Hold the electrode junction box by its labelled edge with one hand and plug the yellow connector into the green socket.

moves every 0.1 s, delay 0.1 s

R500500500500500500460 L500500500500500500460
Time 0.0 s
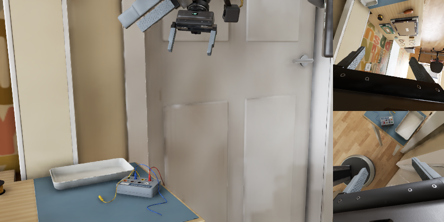C509 R517494492478589460405488528110e577403556 L485485386419557514486504401110e567423322

R499500499500500501460 L499500501501498499460
R498499496500499503460 L497500502503495498460
R497498493500498505460 L495501504504490497460e474489514
R495497491500497507460 L493502504506486495460e466480523
R495497489500497508460 L493503506507484494460e463470531
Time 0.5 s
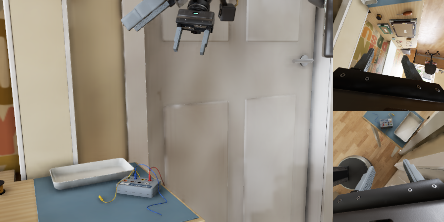C509 R515493489472587459405481525049e577403555 L483485387420560506501511401047e559419327

R494497487500496510466 L491502507509481493466e463453545
R493496484500495511500 L490503510510478492500e463444560
R491495482500495513500 L489504512511476491500e465445568
R491496482500495513500 L489505513512475491500
R491496482500495513500 L489504512512474491500e475476550
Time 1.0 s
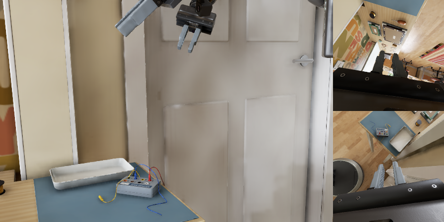C509 R512492481460581457408465518022e576402551 L478487392429570490535524410020e542396355

R492496481500495513500 L489504511512474491500e477493534
R492495480500495513500 L489504510512474491500e478505521
R492494480500495513500 L490504510513474491500e479510515
R491495482500495513500 L490504511512475491500e481509515
R492495482500495513500 L490504512512475491500e483508516
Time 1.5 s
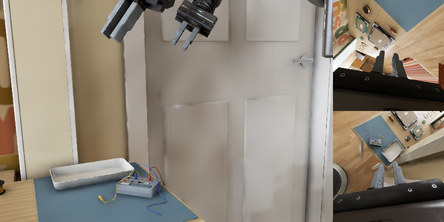C509 R508489472448571453417446511022e574403547 L473489397448583479573531440020e532397367

R492495482500495513500 L490504513512475491500e482511515
R492494482500495513500 L490504514512475491500e483511514
R492495481500495513500 L490504513512475491500
R492495481500494513500 L490504513512475491500
R492495482500495514500 L490503515512475491500
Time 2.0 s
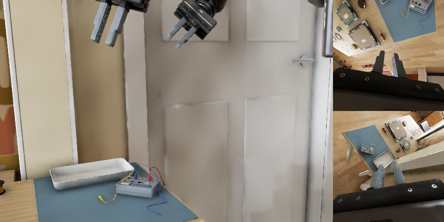C509 R504487463438559448430429503022e571406543 L468491403471594480595526482020e524401375

R493494482500495514500e492512495 L490503515512475491500
R493495481500495513500e490518500 L490503515512475491500
R493494481500495513500e490520501 L490503515512475491500
R493494482500495512500 L490502515511476492500
R493494483500495512500e492517498 L490502515511477492500
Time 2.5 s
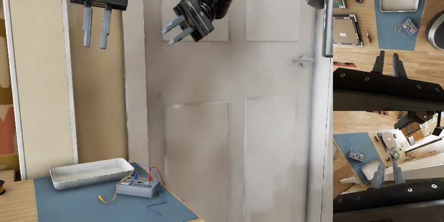C509 R499484453431543442449414497022e567414541 L463492412494600493595508531020e518406382

R495496486500496510500e492518501 L492502511509482494500
R497497490500497507500e493517504 L494501508506487496500
R498498495500498504500e496511503 L497500505503493498500
hold
hold
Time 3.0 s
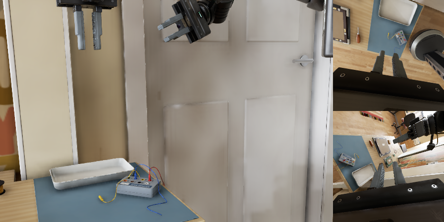C509 R498483450429537440457410495022e564420542 L461493415500600500589500546020e515409385

R501499500 L501499500500500500500
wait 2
L500500500
R501502500 L500502500
R501506500e500506500 L500506500e501503501
R500511500e500512500 L500511500e501508501
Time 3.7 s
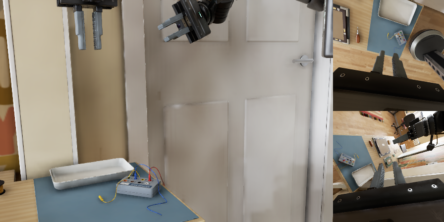C509 R498484450429537440457410495022e564421542 L461494415500600500589500547020e515410385

R500516500e500517500 L500516500e501515501
R500519501e500520500 L500519500e500520499
R500525500e499524500 L500524500e500523499
R500528500e498528500 L500528500e499525499
R500527500e499526500 L501527500e499525499
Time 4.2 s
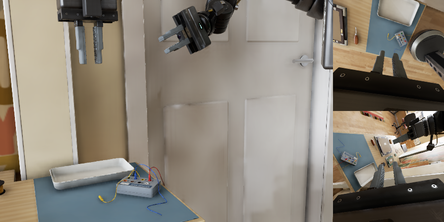C509 R498493450429537440457410495022e564431542 L461503414500600500589500546020e515419385

R500525501e499524500 L500525500e500524499
R500521500e500521500 L500521500e500522500
R501521500e500522500 L501522500e500522500
R501520500e500522500 L501521500e501522500
R501522500e500523500 L500522500e500523500
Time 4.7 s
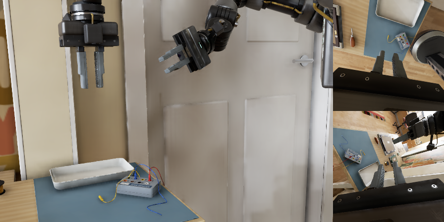C509 R498505450429537440457410495022e564442542 L461515414500600500589500546020e514431385

R500522500e500522500 L500521500e500522500
R500522500e500522499 L500521501e500521500
R500521500e500521500 L500521500e500521500
R501521500e500521500 L500521500e500521500
R500520500e500521500 L500521500e500521500
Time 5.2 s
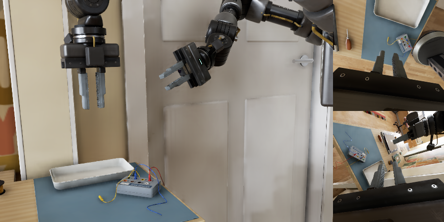C509 R498516450429537440457410495022e564453542 L461526414500600500589500546020e514441385

R500521501e500521500 L501521500e501521500
R500522500e500522500 L501522500e500522500
R500522500e500522500 L500521500e500522500
R500522500e500522500 L500522500e500522500
R500522500e500523500 L500522500e500523500
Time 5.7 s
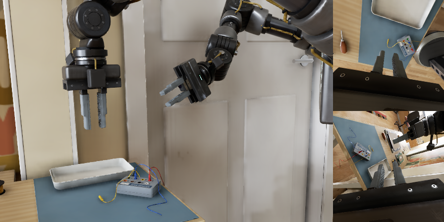C509 R498526450429537440457410495022e564464542 L461536414500600500589500546020e514452385

R501522500e500523500 L501522501e500523500
R501521500e500522500 L500521501e500522500
R500521501e500521500 L500521500e500521500
R500520501e500520500 L500520500e500521500
R500521500e500521500 L500521500e500521500
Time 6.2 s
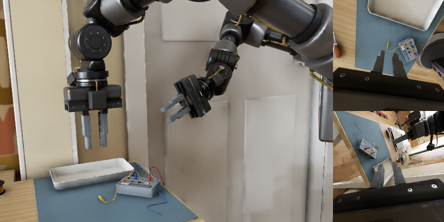C509 R498537450429537440457410495022e564474542 L461546414500600500589500546020e514463385

R501521500e500521499 L500521500e501521500
R500521500e500521499 L500520500e501521500
R500518500e501519500 L501518500e501520500
R500513500e502516500 L501513500e502517501
R501508500 L501509500
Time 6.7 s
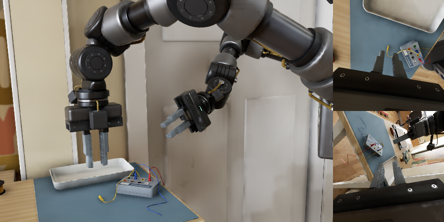C509 R498547450429537440457410495022e564484542 L461557414500600500589500546020e515472385

R501504500
hold
hold
hold
L500505500500500500493
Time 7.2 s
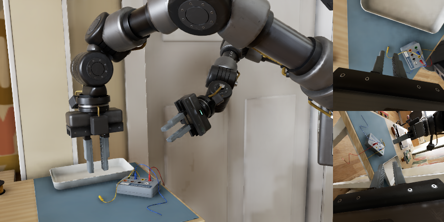C509 R498548450429537440457410495022e564485542 L461558414500600500589500546020e515473385

L500510500
L500519501
L499525501
L500527501
L500524500
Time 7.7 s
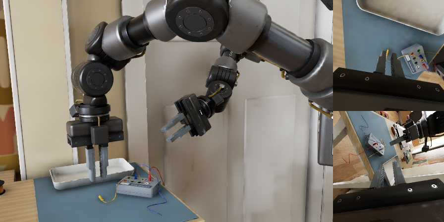C509 R498548450429537440456410495022e564485542 L461567415500600500589500546013e513478384

L500519500
L500514500
L500509500
L501506500
hold
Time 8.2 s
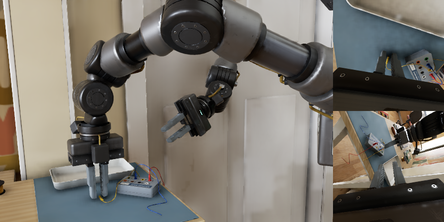C509 R498548450429537440457410495022e564485542 L461573415500600500589500546013e511481384

L500502500500500500487
hold
hold
hold
hold
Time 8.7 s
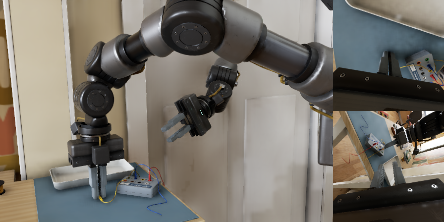C509 R498548450429537440457410495022e564485542 L461573415500600500589500546004e511482384

hold
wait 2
R499500499499500501505 L501496500
R498499497499499502500 L502490501500499499500
R497499494498497504500 L507480505501496497500
R496497491497496505500 L513474511502491494500
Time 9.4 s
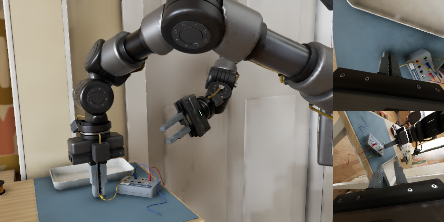C509 R498547448429535438459409496027e563486542 L462570415502600500588498548004e512480384

R496497490496495506500 L522471519504484489500
R495496489496495507500 L529472525505478485500
R495496489496495508500 L534472529505476483500e505490505
R495496489496495508500 L535472530505475483500e505491502
R496496490496495507500 L535473530506475483500e506491497
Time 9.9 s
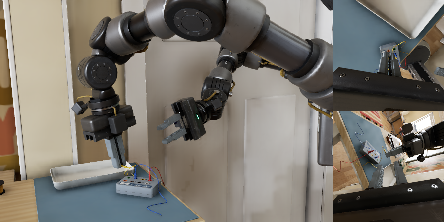C509 R495546443432523431470405499027e561494542 L475556427521597512564477574004e514474386

R496497490496495506500 L532474529506476483500e506495491
R497497492497496505500 L526479523505481486500
R498498494498497504500 L518485516503487490500
L510492508502493495500
hold
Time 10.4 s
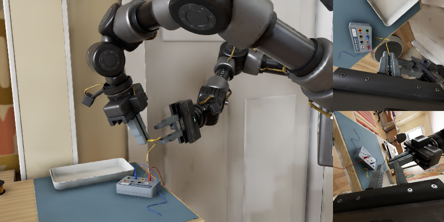C509 R494545440435515426477403501027e560499541 L486547437535590526535462586004e516474382

hold
hold
R499500498500500500493
R497500495500500500489
R496501490
R495501488
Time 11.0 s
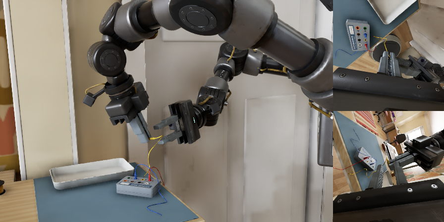C509 R493545438434514426477403501016e559500539 L486547437535590526534462586004e516474382

R495501488
R496501489
R497501492
R498500494
hold
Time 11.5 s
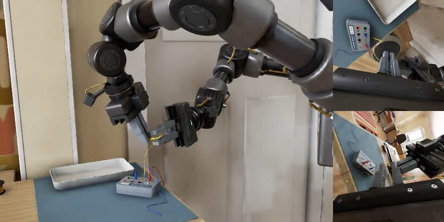C509 R491545433435515426477403501016e558502535 L486547437535590526535462586004e516474382

hold
hold
R500500500500500500484
hold
hold
hold
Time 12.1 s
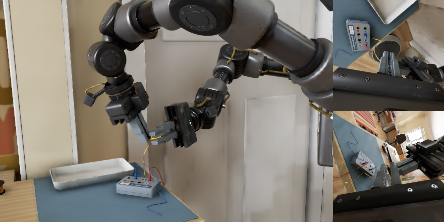C509 R491545433435515426477403501004e558502534 L486547437535590526535462586004e516474382

hold
hold
hold
hold
hold
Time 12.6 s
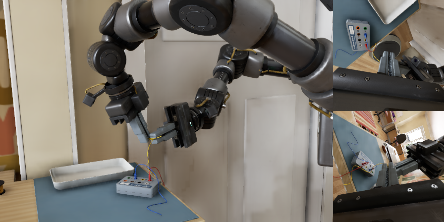C509 R491545433435515426477403501003e558502534 L486547437535590526535462586004e516474382

hold
L500500501500500500514
hold
hold
L500500500
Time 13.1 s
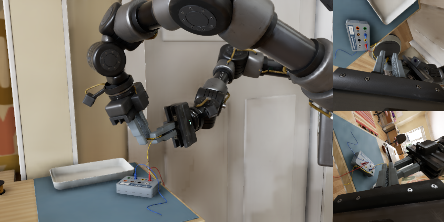C509 R491545433434514426477403501003e558502534 L486547437535590526534462586018e516474382

hold
R503500503 L498499500
R506499506 L496497500500500500532
R510499511499500499500 L494495499500503501500
R513499515498501498500 L492495498501507503500
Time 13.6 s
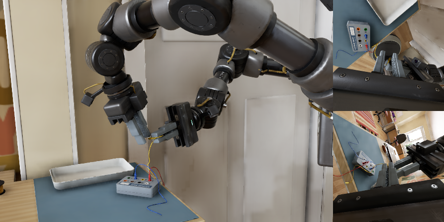C509 R493545435435515426477403501003e559501537 L485546437535590526536462585029e516473384

R511500515496501493500 L493498494503514506500
R505501513493501488500e503497515 L495503492504521509500
R498503508489502482500 L497506489504525510500
R494505504487502478500 L498507488505527511500
R491505503486503476500 L499508488505527511500
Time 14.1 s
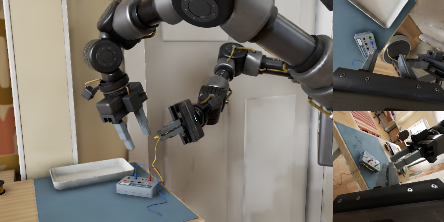C509 R494546440437520425452414518003e560502544 L482548432529593520571465561050e518469385

R490504503486503476500 L499508489505527511500
R491504502486503476500 L499508489505527511500
R491504502485503476500 L498507489505527511540
R490505503485503476500 L498507489505527512540
R491505503485503476500 L498508488505527512540
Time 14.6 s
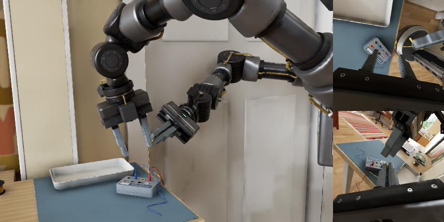C509 R489548441442525423427443537003e559509547 L482551427521596517594476524050e521467380

R491504503486502477500 L499509487505527511540
R492504502486502477500 L499510486505527511540
R491503502486503477500 L498510486504526511532
R492504502486503477500e500513500 L498511486504525511500
R493503502489502482500 L499509488504520508500
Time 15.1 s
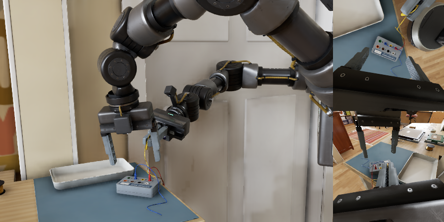C509 R485550442449528419414486549003e559516547 L481556421510598518597494479107e524467372

R495502501492501487500 L500506491503514506500
R497500500496501493500 L500502495502508503500
L500501498500504502500
hold
hold
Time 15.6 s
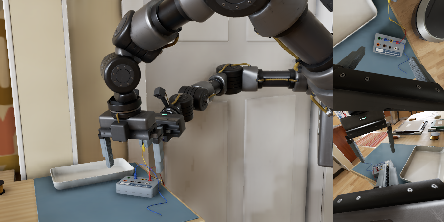C509 R484551443451528417414500551003e559518547 L481558418507598519594500465110e526468369

hold
L500504500500499500489
L500509500
L500516499
L500520499
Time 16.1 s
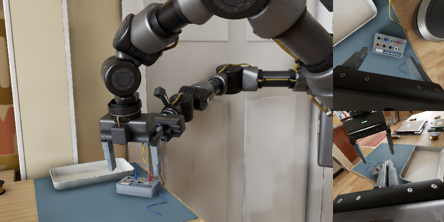C509 R484551443451528417414500551003e559518547 L480562418507598519594500465099e525470368

L500522499
L500521500
L500516500
L500510500
hold
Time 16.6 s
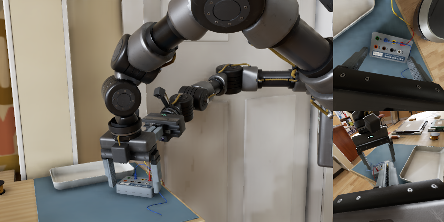C509 R484551443451528417414500551003e559518547 L480570418507598519594500465099e522474368

L500501500
hold
L500500500500500500460
L501500500500500500460
L501500500500500500460
L500500500500500500460
L500499500500500500490
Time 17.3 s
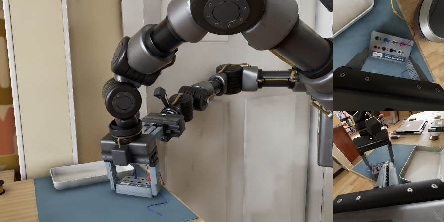C509 R484551443451528417414500551003e559518547 L480571418507598519594500465090e522474368

L500499500500500500490
L500499501500500500490
hold
hold
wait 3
R499501497
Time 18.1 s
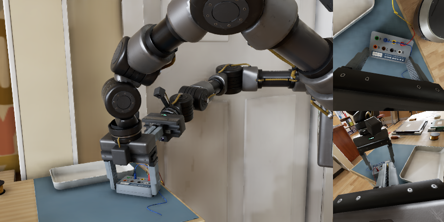C509 R484551443451528417414500551003e559518547 L480571418507598519594500465090e522474368

R496502493
R493504486
R490506482
R488507479
R487507479
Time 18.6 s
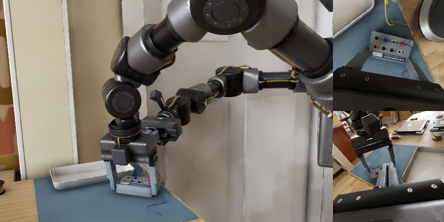C509 R479554435451528417414500551003e557521538 L480571418507598519594500466090e522474368

R488508480
R490508482
R492508486
R495509491
R498510496
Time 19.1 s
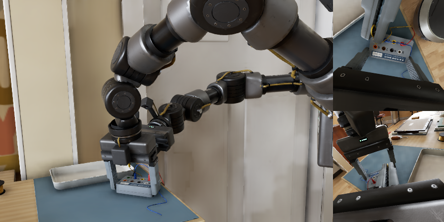C509 R475558428451528417414500551003e556525527 L480571418507598519594500465090e522474368

R499510498
R500508500
R500506500
hold
hold
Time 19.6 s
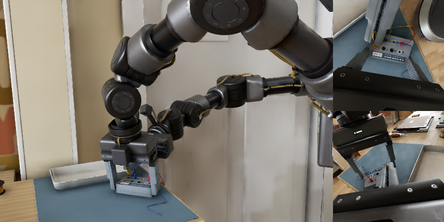C509 R475561428451528417414500551003e556528525 L480571418507598519594500465090e522474368

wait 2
R500501501
hold
R500502501
R501502501
R501503501
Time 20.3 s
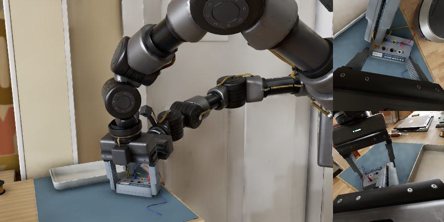C509 R475562428451528417414500551003e556528526 L480571418507598519594500466090e522474368

R500503500
R500503500
R500503499
R501504500
R501505500
